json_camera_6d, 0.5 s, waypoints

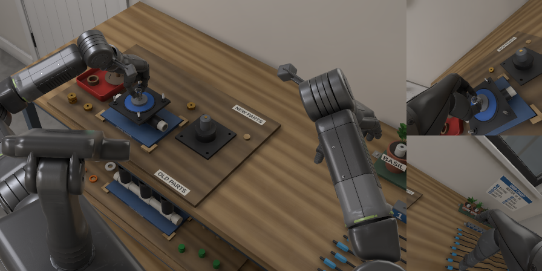R 265 15 994, 0 69 72, 77 -46 44, 96, tips 15 -12 123, 21 106 124, 4 106 125, -13 107 122, -28 104 102. L -180 -123 1412, 0 69 72, -65 55 -53, 6, tips 15 -32 124, 15 -63 126, 6 -45 63, -10 -43 55, -22 -42 51. Base. Camera 1061, 0 -69 -72
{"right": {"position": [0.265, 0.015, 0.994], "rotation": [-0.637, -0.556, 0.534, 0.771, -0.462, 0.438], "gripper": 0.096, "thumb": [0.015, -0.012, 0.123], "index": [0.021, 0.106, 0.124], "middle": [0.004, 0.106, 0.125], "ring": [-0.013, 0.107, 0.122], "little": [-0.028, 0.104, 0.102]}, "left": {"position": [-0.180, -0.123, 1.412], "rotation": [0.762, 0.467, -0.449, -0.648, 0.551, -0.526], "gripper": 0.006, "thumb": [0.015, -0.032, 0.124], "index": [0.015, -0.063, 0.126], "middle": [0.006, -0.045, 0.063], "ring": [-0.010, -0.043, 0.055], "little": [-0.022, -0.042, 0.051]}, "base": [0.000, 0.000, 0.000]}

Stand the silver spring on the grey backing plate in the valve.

{"right": {"position": [0.265, 0.015, 0.994], "rotation": [-0.637, -0.556, 0.534, 0.771, -0.462, 0.438], "gripper": 0.096, "thumb": [0.015, -0.012, 0.123], "index": [0.021, 0.106, 0.124], "middle": [0.004, 0.106, 0.125], "ring": [-0.013, 0.107, 0.122], "little": [-0.028, 0.104, 0.102]}, "left": {"position": [-0.180, -0.116, 1.420], "rotation": [0.765, 0.464, -0.447, -0.645, 0.554, -0.527], "gripper": 0.000, "thumb": [0.016, -0.040, 0.122], "index": [0.016, -0.055, 0.123], "middle": [0.006, -0.045, 0.063], "ring": [-0.011, -0.043, 0.055], "little": [-0.021, -0.041, 0.051]}, "base": [0.000, 0.000, 0.000]}
